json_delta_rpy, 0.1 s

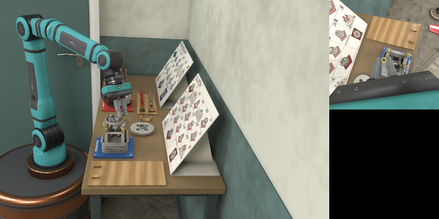R 410 -499 156, 18 -50 -84, -94 -34 0, 15. Camera 265 -1710 776, 23 87 -44, 97 -22 7

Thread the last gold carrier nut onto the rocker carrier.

{"arm": {"position": {"x": 0.2, "y": 0.6, "z": -6.3}, "grip": 0.00}}
